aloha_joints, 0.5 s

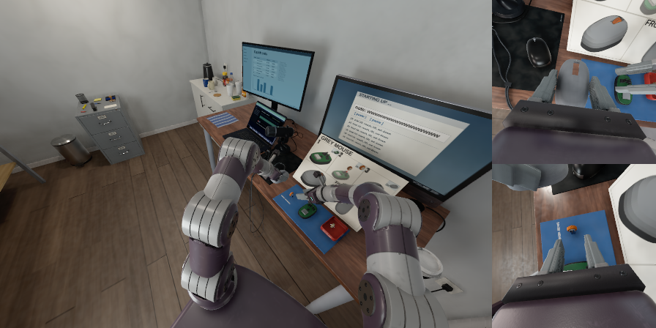R joints -17 59 1 79 69 33 72, 591 93 81, 24 61 -75, 92 -39 -1, 40. L joints 15 21 43 79 97 27 55, 604 229 134, 67 -28 -68, -39 -92 1, 61. Torso joints 675. Base. Camera 13 48 756, 61 41 -68, 56 -83 0
[0.257, 0.367, 0.754, 1.377, 1.687, 0.465, 0.961, 0.65, -0.297, 1.029, 0.010, 1.374, 1.211, 0.578, 1.261, 0.42, 0.675, 0.000, 0.000, 0.000]

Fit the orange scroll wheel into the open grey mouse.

[0.257, 0.366, 0.754, 1.378, 1.687, 0.466, 0.961, 0.58, -0.403, 1.194, -0.064, 1.160, 1.079, 0.557, 1.515, 0.42, 0.675, 0.000, 0.000, 0.000]
